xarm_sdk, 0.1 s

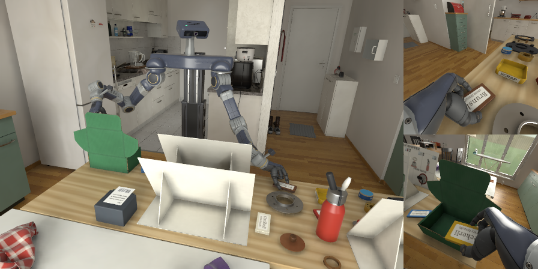R 426 -393 201, 0 42 -91, 100 -1 0, 33, tips 16 14 124, 14 78 125, 6 45 62, -10 43 56, -22 41 51. L 519 592 14, 38 47 -79, 78 -63 0, 36, tips 17 -11 124, 16 -79 125, 6 -44 64, -9 -41 57, -21 -41 52. Base. Camera 1662 384 687, -92 -17 -36, -19 98 3
right.set_servo_cartesian([425.9, -393.2, 201.1, -179.9, -25.0, 89.4])
right.set_gripper_position(289)
right.move_thumb(16.0, 13.6, 124.3)
right.move_index(14.4, 77.9, 125.1)
right.move_middle(6.1, 44.7, 62.5)
right.move_ring(-9.9, 42.9, 55.9)
right.move_little(-21.8, 41.4, 50.7)
left.set_servo_cartesian([519.1, 592.0, 13.5, -179.8, -37.4, 50.7])
left.set_gripper_position(315)
left.move_thumb(16.6, -11.1, 124.4)
left.move_index(15.5, -79.2, 125.3)
left.move_middle(6.1, -44.1, 63.8)
left.move_ring(-9.4, -40.5, 57.4)
left.move_little(-21.3, -40.7, 51.8)
base.move(0.0, 0.0, 0.0)

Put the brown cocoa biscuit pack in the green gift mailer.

right.set_servo_cartesian([430.2, -387.1, 197.8, -179.9, -25.0, 89.4])
right.set_gripper_position(154)
right.move_thumb(17.1, 31.6, 121.4)
right.move_index(16.5, 60.0, 122.2)
right.move_middle(6.1, 44.7, 62.4)
right.move_ring(-10.0, 43.2, 55.8)
right.move_little(-21.4, 41.4, 50.7)
left.set_servo_cartesian([518.6, 591.5, 14.1, -179.8, -36.9, 50.8])
left.set_gripper_position(185)
left.move_thumb(15.9, -28.8, 122.4)
left.move_index(16.7, -61.3, 122.4)
left.move_middle(6.0, -44.5, 63.1)
left.move_ring(-10.4, -41.3, 56.6)
left.move_little(-20.9, -40.7, 51.7)
base.move(0.1, 0.1, 0.0)
